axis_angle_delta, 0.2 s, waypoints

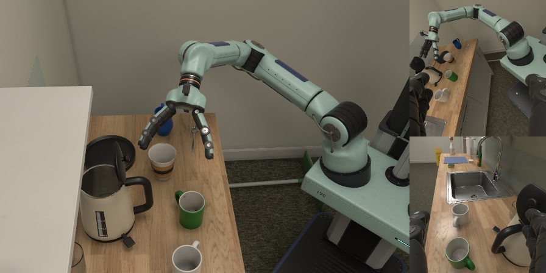R 572 -507 283, 79 43 -44, 48 -88 0, 152, tips 0 -92 177, 15 90 178, -15 90 178. L 395 70 481, -21 -76 -61, -79 50 -35, 152, tips 0 92 177, 15 -91 178, -15 -91 178. Camera 1157 -2 1099, -58 -41 -71, -62 78 6

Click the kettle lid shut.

right position: 1.7 -0.6 -0.9; rotation: -0.05 -0.55 0.83 1.0; thumb: 0.0 0.0 0.0
left position: 0.0 0.1 0.0; rotation: -0.28 0.33 -0.90 0.1
